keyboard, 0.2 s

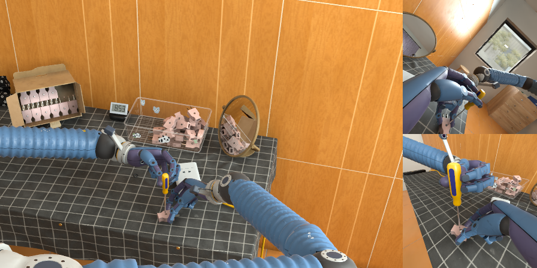R -44 1308 1239, -62 76 -17, -26 1 96, 15, tips 17 20 145, 16 61 142, 7 37 67, -9 32 59. L -62 1186 1242, 39 2 -92, -92 3 -39, 13, tips 16 -27 145, 24 -55 142, 7 -55 142, -9 -29 61. Camera 1936, 2 64 77, 100 -3 0

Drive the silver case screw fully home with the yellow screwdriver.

R> x15 L> a1 r1 s1 q9 x13
